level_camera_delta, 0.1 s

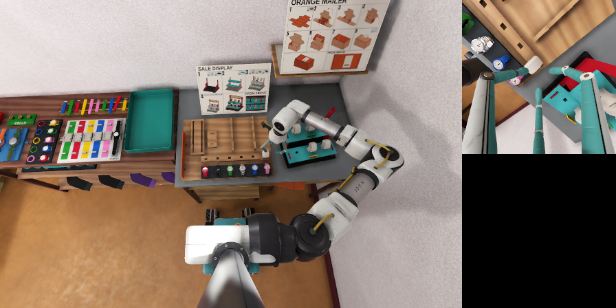R 210 1030 429, 0 100 0, 92 0 39, 53, tips 0 -33 200, 28 16 200, -29 16 200. Base. Camera 1155, 0 93 36, 100 0 0

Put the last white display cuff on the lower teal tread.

R480512500500481500501t500500500i500499500m500500500 B500500500
